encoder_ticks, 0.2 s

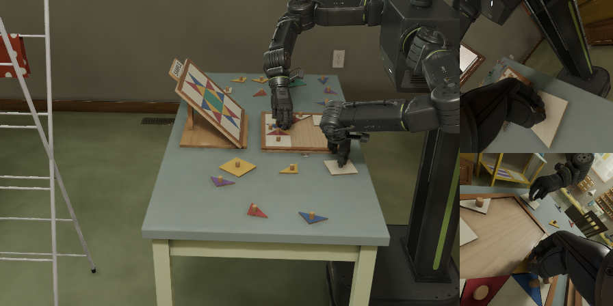R joints 86 20 -103 96 103 -42 -32, 430 77 28, 0 0 -100, -16 99 0, 6, tips 13 31 105, 20 49 105, 5 50 105, -8 34 53, -18 34 48. L joints 101 92 -125 126 115 -64 -87, 284 288 20, 0 0 -100, 31 95 0, 7, tips 13 -29 104, 20 -47 105, 5 -49 105, -8 -34 54, -18 -34 48. Torso joints 647. Base. Camera 540 1665 797, 3 -88 -48, -100 -4 0
3021,2272,873,3139,3223,1566,1681,6,13,31,105,20,49,105,5,50,105,-8,34,53,-18,34,48,3202,3089,628,3481,3357,1317,1059,7,13,-29,104,20,-47,105,5,-49,105,-8,-34,54,-18,-34,48,647,0,0,2048

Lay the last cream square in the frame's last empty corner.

3020,2272,872,3139,3221,1567,1680,6,13,30,105,20,49,105,5,50,105,-8,34,53,-18,34,48,3211,3098,640,3489,3361,1300,1070,4,13,-30,104,20,-46,105,5,-48,105,-8,-34,53,-18,-34,48,647,0,0,2048
